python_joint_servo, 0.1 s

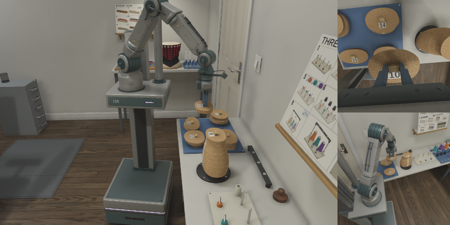R joints -55 32 9 105 -7 44 -31, 298 439 257, 0 0 -100, 99 13 0, 27. Torso joints 600. Base. Camera 1455 407 740, -90 -12 -42, -12 99 -2
arm.servo_j([-0.954, 0.554, 0.155, 1.828, -0.114, 0.774, -0.537])
arm.gripper.move(0.027)
torso.move(0.600)
base.move(0.000, 0.000, 0.000)

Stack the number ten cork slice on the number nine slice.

arm.servo_j([-0.891, 0.625, 0.153, 1.681, -0.120, 0.846, -0.609])
arm.gripper.move(0.019)
